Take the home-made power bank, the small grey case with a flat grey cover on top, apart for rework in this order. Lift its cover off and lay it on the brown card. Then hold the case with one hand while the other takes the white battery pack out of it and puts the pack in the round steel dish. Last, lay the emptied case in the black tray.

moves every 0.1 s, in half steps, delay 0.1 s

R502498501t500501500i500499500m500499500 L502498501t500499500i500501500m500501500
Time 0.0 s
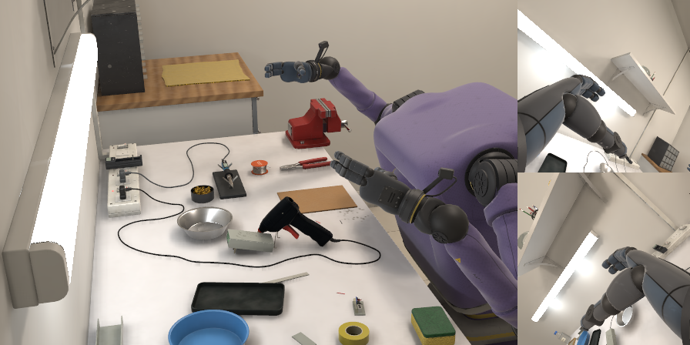C524 R515635739478490403403501522083t517489604i526592607m507592607e599692796 L545635563459494591582543539083t517511604i526408607m507408607e628707534

R503500493502496505500t500509501i500493500m500493500 L498500504493502501500t500496501i500505500m500505500
R504504482508492512500t500511503i500492501m500496501 L493504510484504502500
R505508474514488517500t500507501i500495500m500495500 L486508516478506501500t500495501i500501500m500501500
R505512467516486522500i500496500m500496500 L482510521471508502500t500489502i500505501m500502500
R505514463517484525500t500501499 L481510524466508503500t500499500i500502500
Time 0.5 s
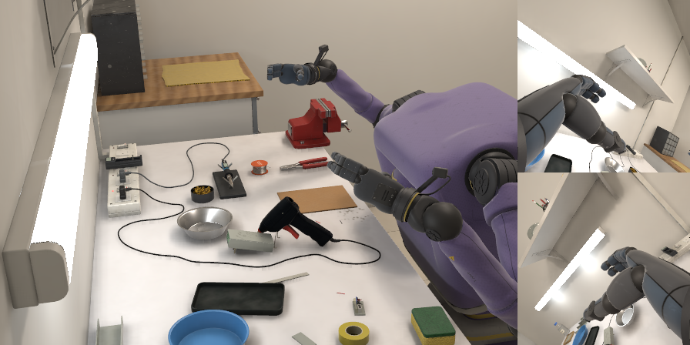C524 R515638734487497401402487514070t517499606i526585607m507585607e596694796 L542638566463509593582550528076t517504606i526412607m507412607e624704532

R505512463517482525500i500499500m500500499 L481510524466508503500
R508512462519482526500t500517501i500488500m500494500 L482512525466510503500
R508514462519482526500t500501500i500499500m500500499 L481512524466510503500t500502500
R506514461519482526500t500513500i500490500m500495500 L481512524464508502500
R506512461519482526500t500492499i500502500m500502500 L480512526464508502500
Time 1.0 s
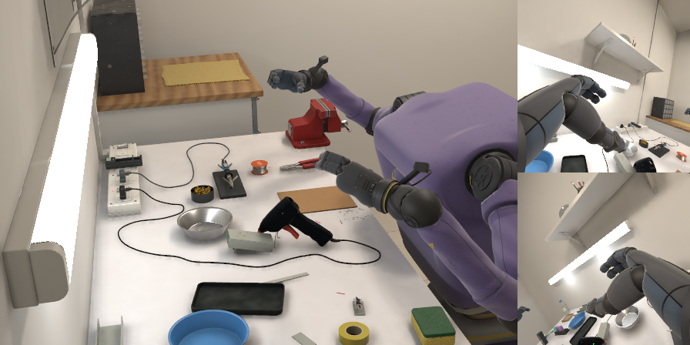C524 R517642723502513401407463493058t517507606i526579607m507579607e588695794 L536642573471539587582557503076t517506606i526414607m507414607e617695528

R508512462517482525500 L480512526466508503500
R506512461517482525500 L481510524466510503500
R506514461519482526500e464488493 L480512526466510503500
R508512462519482526500e466486494 L479512528466510503500
R508512462517484525500e465488491 L478514530466510503500
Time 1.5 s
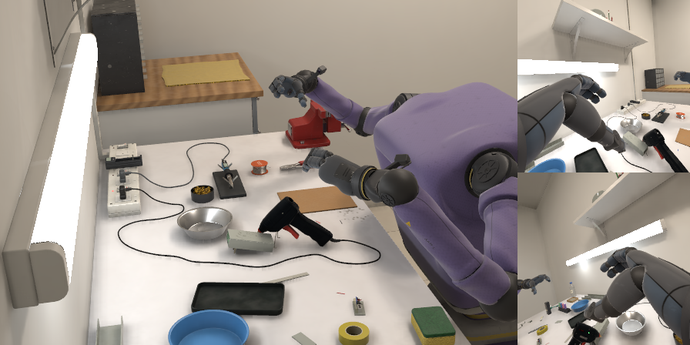C524 R518647713514533406422445469066t517500606i526581607m507581607e579693792 L530647580477565573580555476076t517506606i526414607m507414607e607687527

R508512462517484525500 L477514532466510503500
R509512460519482526500 L477516533469512502500
R509512460519482526500 L477518533469514502500
R509514460517482525500 L475518533469514502500
R509514460517482525500 L474518534466514503500
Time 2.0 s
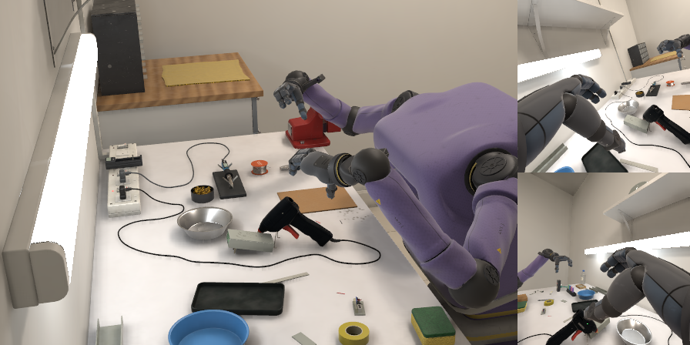C524 R520652702518552417444436448066t517499606i526581607m507581607e568691787 L523653588483584552575545451076t517506606i526414607m507414607e592681531

R507512459517484525500 L473520536466514503500
R509510460519484526500 L473520536469514502500
R509512460519482526500 L473520536469516502500
R508512462517482525500 L471522537469516502500
R509512460517484525500 L468524543470516504500
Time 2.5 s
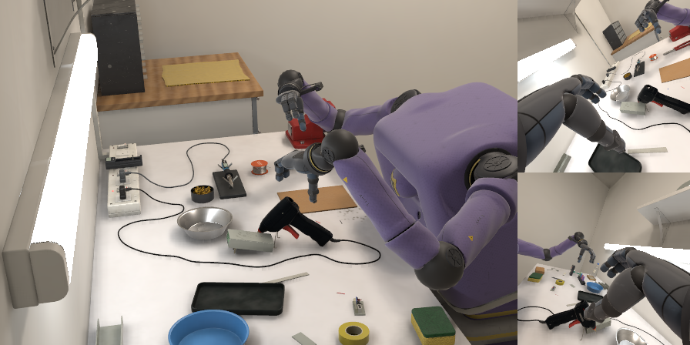C524 R521657691516570431470437429066t517499606i526581607m507581607e555691778 L514660598487596525565527429076t517506606i526414607m507414607e578676540

R509512460517484525500 L467528546471518507500
R511514461518482528500 L463532549473522508500
R511514461519482526500 L458534551473522506500
R509512460517484525500 L457536553474522508500
R509512460517484525500 L455538557475524511500
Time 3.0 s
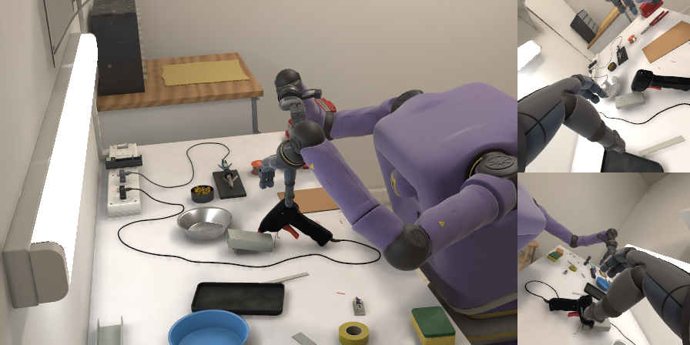C524 R522662680507584446497446416066t517499606i526581607m507581607e545688768 L503670611483599502548510413076t517506606i526414607m507414607e565673553

R511514459517482525500 L452540560479524513500
R511514461517482525500 L450544565482524516500
R509514460519484526500 L447548566487526520500
R511512459517484525500 L447548566490524522500
R511512459517482525500 L451552562493520521500
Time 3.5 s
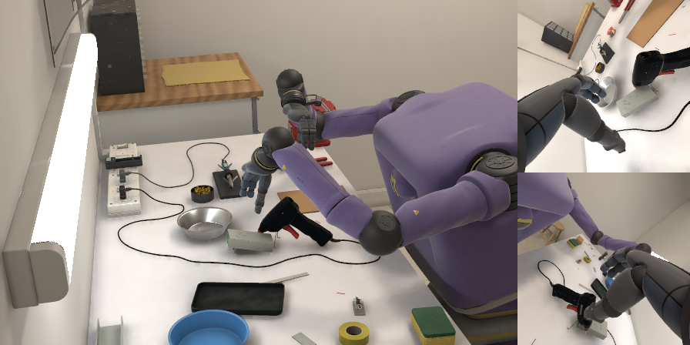C524 R524667670494592462523464409066t517499606i526581607m507581607e536683757 L487683629467594492525501403076t517506606i526414607m507414607e556674569

R511514461519482526500 L459552554495518517500
R511514461517484525500 L470552544496512514500
R511514461517484525500 L481554533499506508500
R510512463516484524500 L490546522e499518517
R510512467515486522500 L496538514
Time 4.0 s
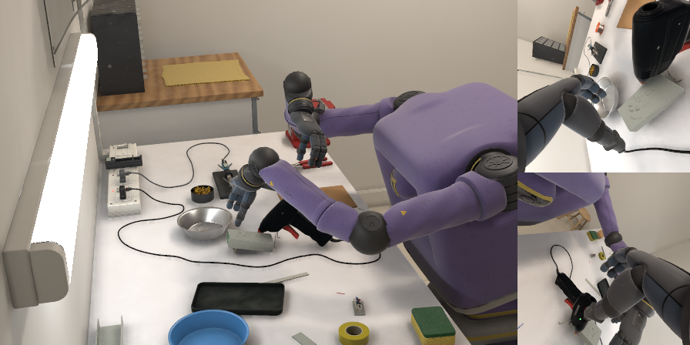C524 R526671659476594476544488411066t517499606i526581607m507581607e530678745 L479698640457590493516500401076t517506606i526414607m507414607e554680578

R508510473512488516500 L500522509
R508508477510490513500 L502508505500502500500
R506504485506494511500
hold
hold
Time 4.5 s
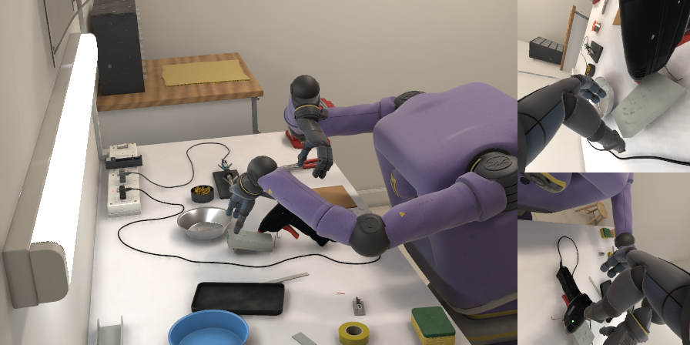C524 R526674655467593481551500414066t517499606i526581607m507581607e529675739 L479701641457590494515500401076t517506606i526414607m507414607e554682579

L503498499
hold
hold
R503496499
R504494500 L504494500
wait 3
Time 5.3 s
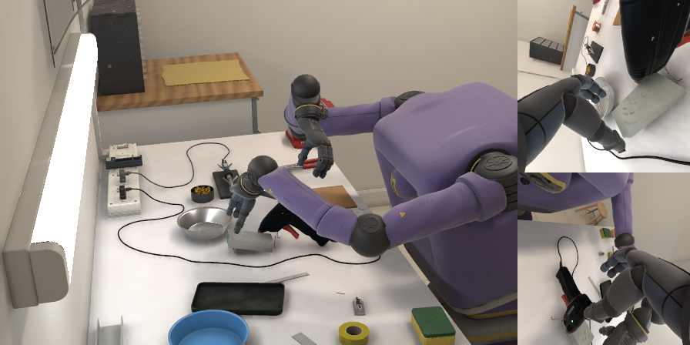C524 R527673655467593481551500414066t517499606i526581607m507581607e528675739 L479701641457590494515500401076t517506606i526414607m507414607e554682579

L506512492t500498500
L506528485t500490502i500507501m500504501
L503532488t500497500i500503500m500503500
L499528493t500486501i500511500m500506500
L497522497t500503499i500500499m500500499
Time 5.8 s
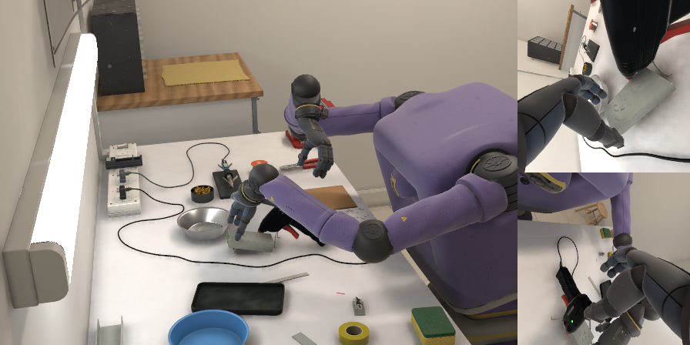C524 R527673655467593481551500414066t517499606i526581607m507581607e529675739 L479707639457590494515500401066t517500607i526418607m507418607e556686577

L498516499
hold
L503500499t500503499
hold
hold
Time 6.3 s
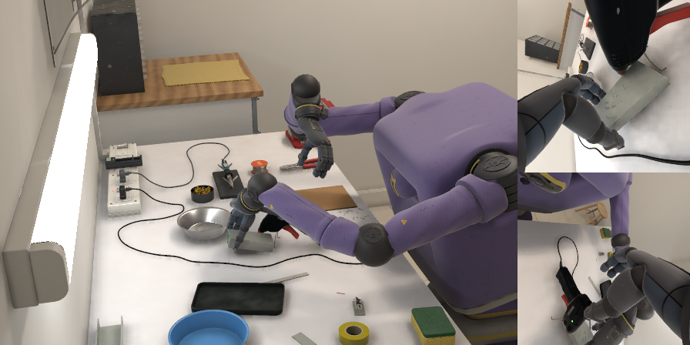C524 R527673655467593481551500414066t517499606i526581607m507581607e529675739 L478710639457590494515500401069t517502606i526418606m507418606e556687577

Lt500495500i500506500m500506500
L502498501
Lt500495500i500506500m500506500
Lt500495500i500505500m500505500
Lt500495500i500505500m500505500
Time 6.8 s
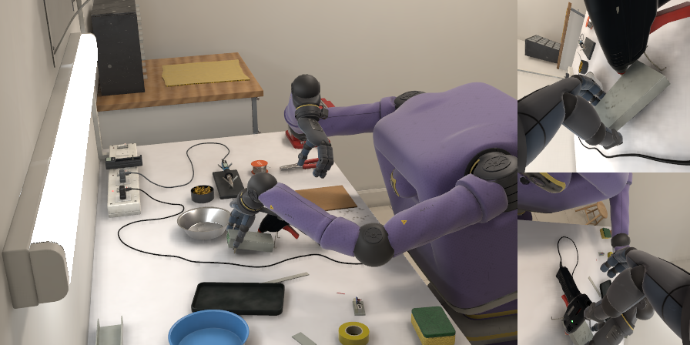C524 R527673655467593481551500414066t517499606i526581607m507581607e529675739 L478710639457590494515500401057t517497606i526424606m507424606e556687577

Lt500495500i500505500m500505500
Lt500496500i500505500m500505500
Lt500496500i500500501m500505500
Lt499500500i500501500m500500501
Lt500486499i500509498m500505499
Lt502472495i500519495m500511498
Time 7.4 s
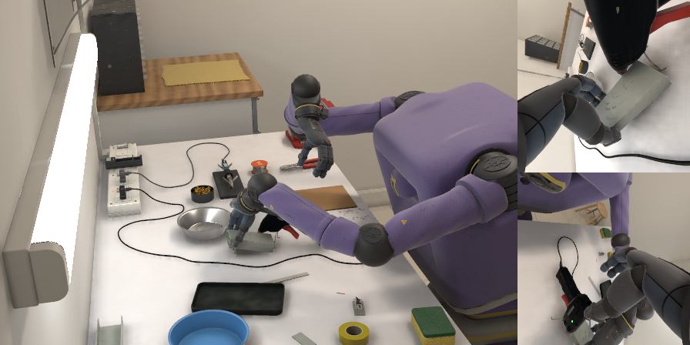C524 R527673655467593481551500414066t517499606i526581607m507581607e529675739 L478710639457590494515500401048t517492606i526429607m507429607e556687577

Lt503462490i500526492m500514497
L503496493501500494500
L504496482503500484500t503462489i500527491m500516497
L506494461503500477500
L510488443505500474500
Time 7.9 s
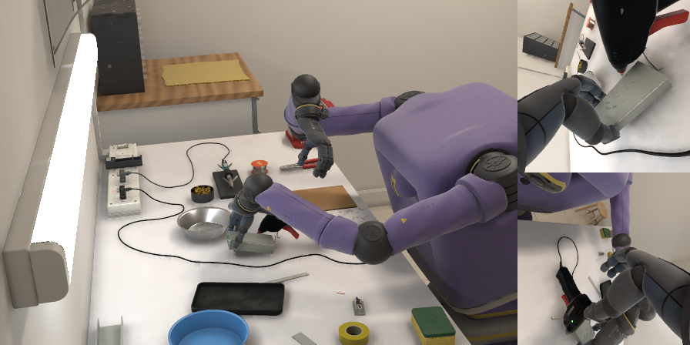C524 R527673655467593481551500414066t517499606i526581607m507581607e528675739 L479710634466594495515500401045t516490606i526430606m507430606e556685578

L519472432505496474500
L530458432503494477500
L550458441502488486500
L566470448502482496500e538512423
R503498499 L576482450500480500500e550518415
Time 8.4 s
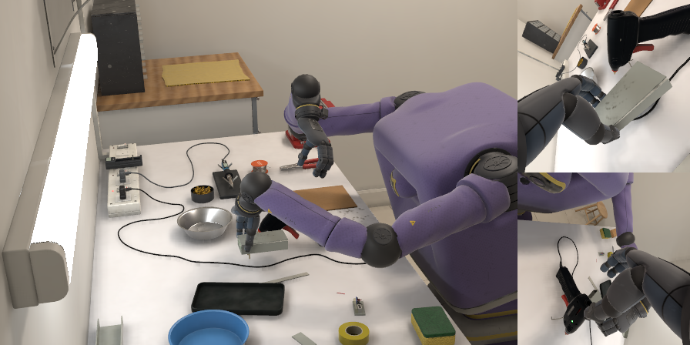C524 R527673655467593481551500414066t517499606i526581607m507581607e529675739 L489703617482598496524500403045t516490606i526430606m507430606e561683563

L578490451500480500500
L578494451500480500500
L579496449500480500500
L575500452500480500500
L569506456500482500500
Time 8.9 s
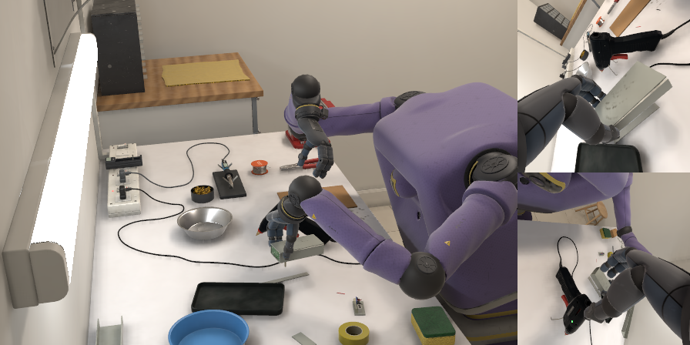C524 R527673654467593481551500414066t517499606i526581607m507581607e528675739 L510702603482598492542500409045t516490606i526430606m507430606e578688543

L561510461497486501500
L554512467497488503500t505462489
L538516477496492505500
L523518486494496508500
L514516493494498508500
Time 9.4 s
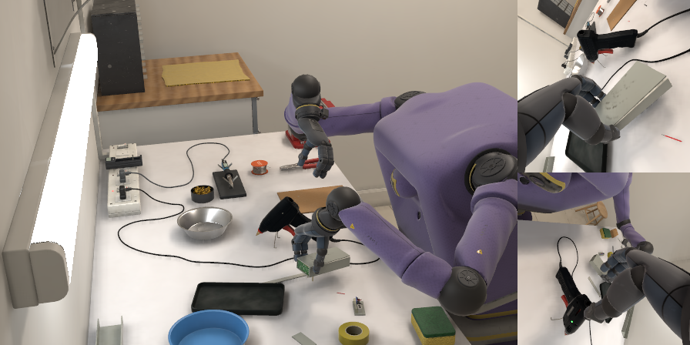C524 R527673654467593481551500414066t517499606i526581607m507581607e528675739 L522707595478597487551500414045t517490606i526430606m507430606e593689533

L508512497496500509500
L505506498
hold
hold
hold
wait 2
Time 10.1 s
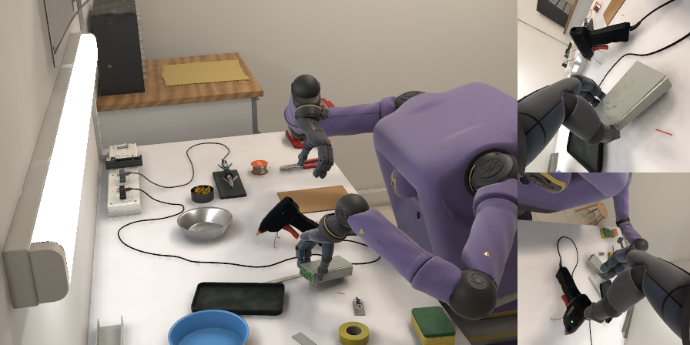C524 R527673654467593481551500414066t517499606i526581607m507581607e528675739 L523709594475596485551500414045t517490606i526430606m507430606e596690532

L501496503
hold
L501496503
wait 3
L502498501
L502500501
L502502501
L502502501
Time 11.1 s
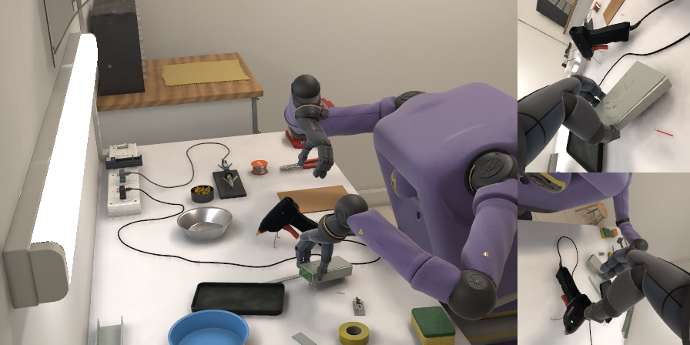C524 R527673654467593481551500414066t517499606i526581607m507581607e528675739 L523710594475596485551500414045t517490606i526430606m507430606e595690532

L502502501
L502502501
L502502501
L502496501
hold
hold
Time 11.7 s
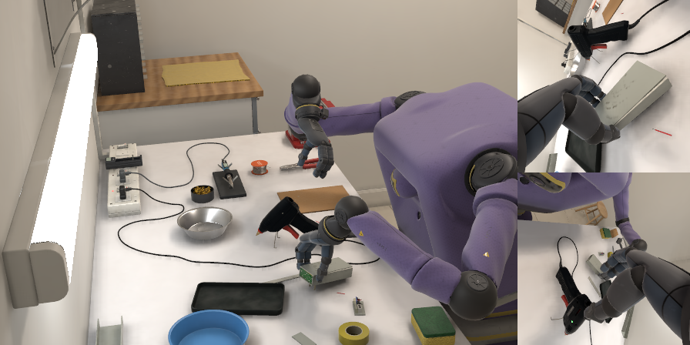C524 R527673654467593481551500414066t517499606i526581607m507581607e528675739 L523711594475596485551500414045t517490606i526430606m507430606e596690532

hold
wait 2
L503496503496500505500
L503498503493500510500
L504498502493500512500
L504498502493500510500
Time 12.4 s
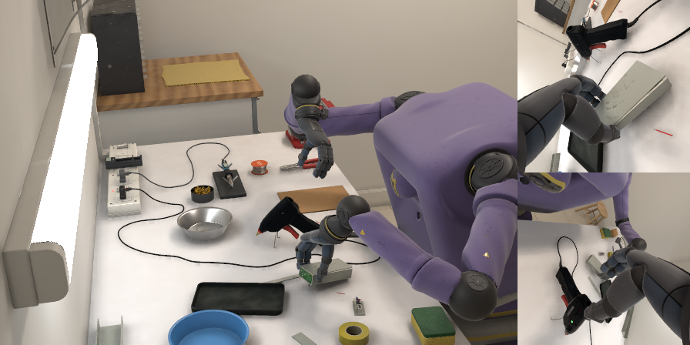C524 R527673654467593481551500414066t517499606i526581607m507581607e528675739 L523711594470594482551500414045t517490606i526430606m507430606e597691532

hold
L504498502499500502500
hold
hold
Lt503471494i500521495m500512498
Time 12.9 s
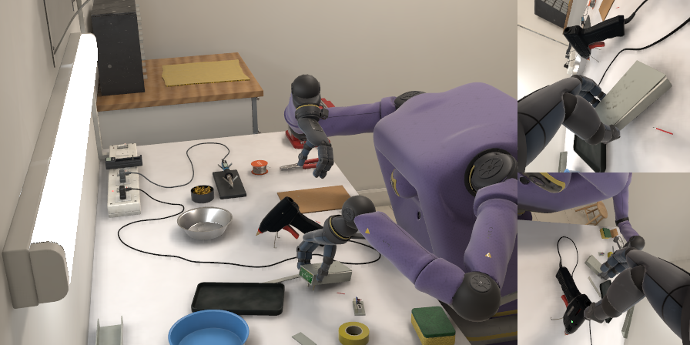C524 R527673654467593481551500414066t517499606i526581607m507581607e528675739 L523711594466592480551500414046t517491606i526429606m507429606e597691532

Lt501490499i500507499m500504499
Lt500501500i500499500m500499500
Lt500503500i500497500m500497500
Lt500504500i500495500m500495500
Lt500514499i500486500m500486500
Lt500511499i500489500m500490500
Lt500506500i500495500m500495500
